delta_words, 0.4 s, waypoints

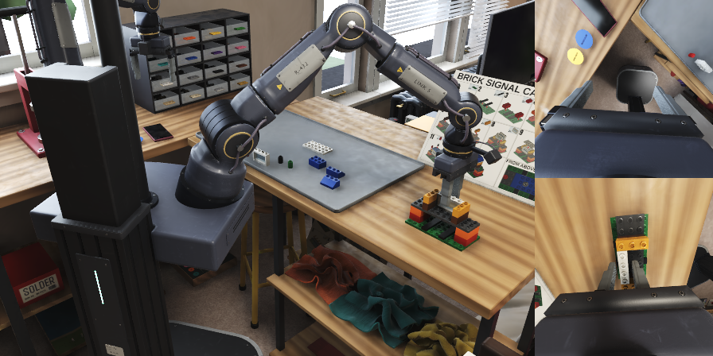R 425 612 1000, 2 100 0, -78 2 -62, 28. L -359 431 1465, 0 100 0, 96 0 -29, 110. Base. Camera 700, -1 48 88, 100 3 0

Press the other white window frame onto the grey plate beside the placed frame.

R left 36 up 33 away 29 L right 0 tipaway 0 B500500500
